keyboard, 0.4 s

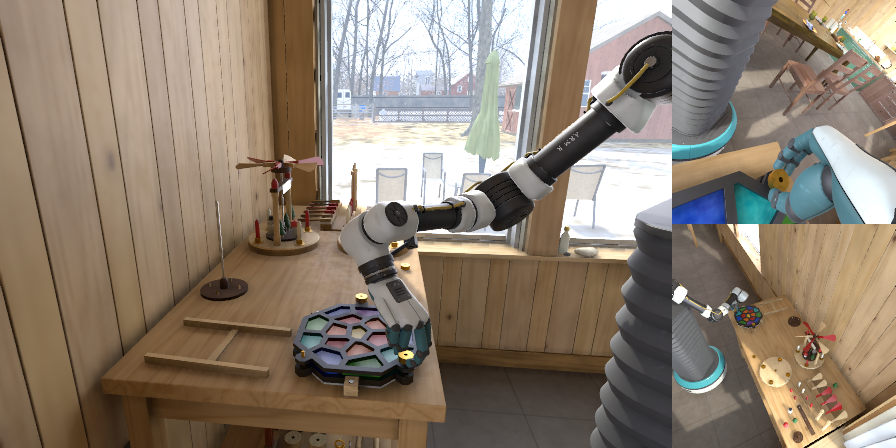R 124 434 644, 0 100 0, 58 0 -81, 20, tips 15 27 124, 24 62 125, 7 63 125, -10 43 56, -22 42 51. Base. Camera 489, 0 29 96, 100 0 0

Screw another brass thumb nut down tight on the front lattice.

> w1 e38 x15
